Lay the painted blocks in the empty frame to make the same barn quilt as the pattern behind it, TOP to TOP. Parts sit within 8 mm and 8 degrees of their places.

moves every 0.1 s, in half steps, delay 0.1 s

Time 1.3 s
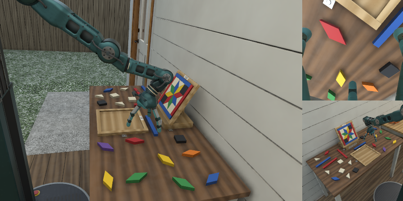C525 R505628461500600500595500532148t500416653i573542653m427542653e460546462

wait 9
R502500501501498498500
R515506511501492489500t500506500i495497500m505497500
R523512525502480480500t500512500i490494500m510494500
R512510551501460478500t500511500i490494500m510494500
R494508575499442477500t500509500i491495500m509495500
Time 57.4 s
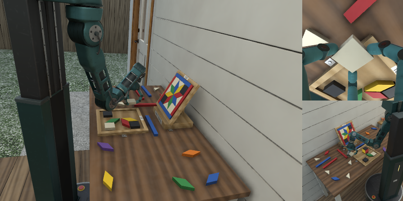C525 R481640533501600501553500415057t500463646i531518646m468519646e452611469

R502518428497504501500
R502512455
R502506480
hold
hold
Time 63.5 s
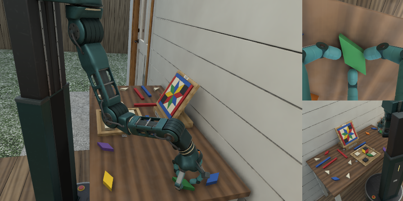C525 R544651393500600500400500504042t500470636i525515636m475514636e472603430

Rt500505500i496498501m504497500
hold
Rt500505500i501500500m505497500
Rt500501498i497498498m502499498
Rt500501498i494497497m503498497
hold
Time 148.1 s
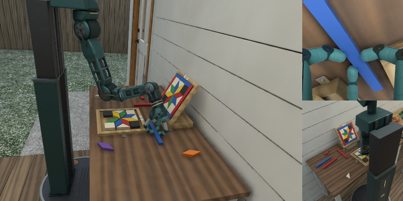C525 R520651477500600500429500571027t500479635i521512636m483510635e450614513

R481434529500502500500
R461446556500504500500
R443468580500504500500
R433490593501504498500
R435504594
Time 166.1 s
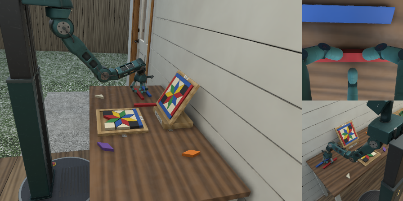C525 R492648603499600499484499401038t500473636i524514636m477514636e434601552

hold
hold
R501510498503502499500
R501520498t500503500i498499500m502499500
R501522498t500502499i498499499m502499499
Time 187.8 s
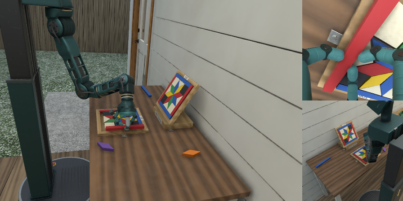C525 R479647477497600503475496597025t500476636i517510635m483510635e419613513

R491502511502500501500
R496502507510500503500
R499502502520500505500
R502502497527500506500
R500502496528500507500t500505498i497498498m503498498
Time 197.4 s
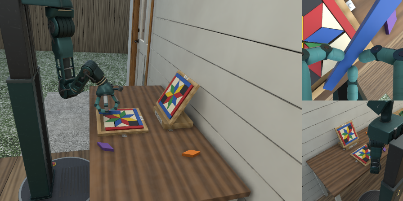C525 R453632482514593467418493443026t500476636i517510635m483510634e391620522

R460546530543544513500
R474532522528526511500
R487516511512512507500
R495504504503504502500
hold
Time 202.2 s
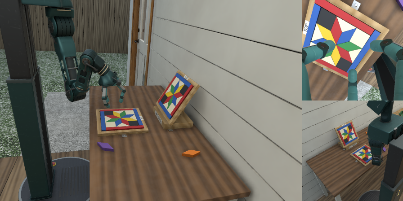C525 R460614483517599498404516478070t500457651i537522651m463522651e407616505

done
